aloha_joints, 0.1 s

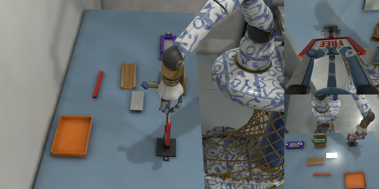R joints -47 32 -5 94 2 55 165, 423 330 237, 1 -3 -100, -55 -83 2, 2, tips 0 -8 145, 8 3 146, -9 6 147. Torso joints 579. Base. Camera 469 1304 1296, 4 -70 -71, -100 -6 0
[-0.817, 0.556, -0.094, 1.632, 0.033, 0.967, 2.875, 0.02, 0.000, -0.008, 0.145, 0.008, 0.003, 0.146, -0.009, 0.006, 0.147, 0.579, 0.000, 0.000, 0.000]

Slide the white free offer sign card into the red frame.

[-0.818, 0.556, -0.094, 1.633, 0.033, 0.967, 2.875, 0.06, 0.000, -0.012, 0.145, 0.012, 0.006, 0.146, -0.012, 0.007, 0.146, 0.579, 0.000, 0.000, 0.000]
